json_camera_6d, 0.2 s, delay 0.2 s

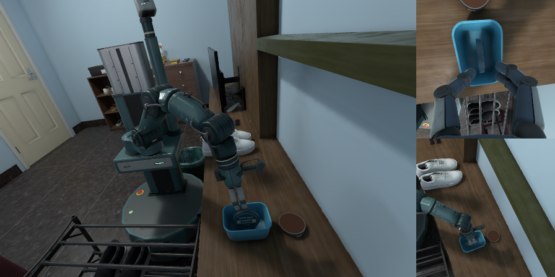R 93 180 535, 31 90 32, -8 36 -93, 28, tips 0 -22 122, 10 21 123, -10 21 123. Camera 544, -15 -87 -47
{"arm": {"position": [0.093, 0.180, 0.535], "rotation": [0.947, -0.266, -0.179, -0.077, 0.356, -0.931], "gripper": 0.028, "thumb": [0.000, -0.022, 0.122], "index": [0.010, 0.021, 0.123], "middle": [-0.010, 0.021, 0.123]}}

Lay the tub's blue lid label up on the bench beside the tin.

{"arm": {"position": [0.098, 0.202, 0.548], "rotation": [0.947, -0.267, -0.179, -0.076, 0.354, -0.932], "gripper": 0.028, "thumb": [0.000, -0.021, 0.122], "index": [0.010, 0.021, 0.123], "middle": [-0.010, 0.021, 0.123]}}
